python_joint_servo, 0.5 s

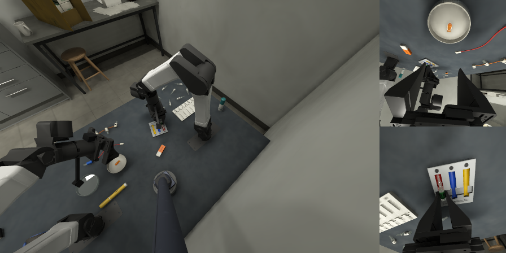R joints 26 6 122 52 89 43, 267 -164 19, 0 1 -100, 29 96 1, 16. L joints 38 -21 130 39 69 -25, 245 100 100, 17 -58 -80, 94 34 -5, 75. Camera -110 -43 628, 37 -32 -87, -66 -75 0
right.servo_j([0.451, 0.105, 2.134, 0.899, 1.559, 0.745])
right.gripper.move(0.016)
left.servo_j([0.667, -0.359, 2.275, 0.679, 1.212, -0.433])
left.gripper.move(0.075)

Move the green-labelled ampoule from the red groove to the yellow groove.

right.servo_j([0.451, 0.106, 2.134, 0.899, 1.559, 0.745])
right.gripper.move(0.010)
